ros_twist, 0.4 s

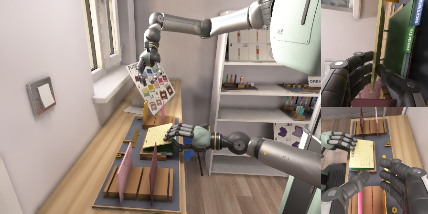R 582 -154 245, 1 71 -71, 100 -1 1, 16, tips 0 -18 145, 23 16 146, 0 16 147, -23 15 147. L 484 31 80, 97 -22 -9, -10 -3 -99, 0, tips 0 8 144, 23 -7 146, 0 -7 146, -23 -7 146. Base. Camera 473 642 455, 7 -92 -38, -100 -7 0

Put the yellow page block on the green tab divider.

right_twist: {linear: {x: 0.035, y: -0.101, z: -0.135}, angular: {x: -0.35, y: 0.02, z: 0.00}}
right_gripper: {position: 0.016}
right_thumb: {thumb_x: 0.000, thumb_y: 0.000, thumb_z: 0.000}
right_index: {index_x: 0.000, index_y: 0.000, index_z: 0.000}
right_middle: {middle_x: 0.000, middle_y: 0.000, middle_z: 0.000}
right_ring: {ring_x: 0.000, ring_y: 0.000, ring_z: 0.000}
left_twist: {linear: {x: 0.000, y: 0.000, z: 0.005}, angular: {x: 0.00, y: 0.00, z: 0.00}}
left_gripper: {position: 0.001}
left_thumb: {thumb_x: 0.000, thumb_y: 0.041, thumb_z: 0.016}
left_index: {index_x: 0.000, index_y: -0.025, index_z: 0.010}
left_middle: {middle_x: 0.000, middle_y: -0.025, middle_z: 0.009}
left_ring: {ring_x: 0.000, ring_y: -0.030, ring_z: 0.009}
cmd_vel: {linear: {x: 0.000, y: 0.000}, angular: {z: 0.000}}
